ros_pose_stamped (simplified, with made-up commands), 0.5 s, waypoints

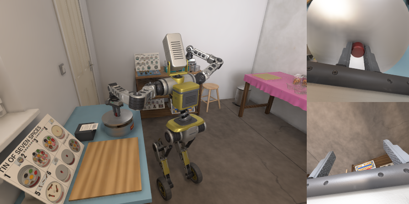R 330 -339 1078, 0 0 -100, 52 85 0, 110. L 112 477 922, 0 1 -100, 89 46 0, 27. Base. Camera -931 694 1508, 81 -40 -43, -46 -89 -4
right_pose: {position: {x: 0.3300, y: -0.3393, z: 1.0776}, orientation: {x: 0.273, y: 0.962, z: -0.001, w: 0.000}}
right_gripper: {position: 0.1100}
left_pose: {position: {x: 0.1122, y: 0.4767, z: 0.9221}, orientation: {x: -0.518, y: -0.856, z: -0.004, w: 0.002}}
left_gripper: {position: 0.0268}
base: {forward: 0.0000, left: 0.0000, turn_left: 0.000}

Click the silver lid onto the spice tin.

right_pose: {position: {x: 0.3301, y: -0.3394, z: 1.0771}, orientation: {x: 0.273, y: 0.962, z: -0.001, w: 0.000}}
left_pose: {position: {x: 0.1052, y: 0.4747, z: 0.9135}, orientation: {x: -0.518, y: -0.855, z: -0.002, w: 0.003}}
left_gripper: {position: 0.0000}
base: {forward: -0.0002, left: 0.0000, turn_left: 0.000}
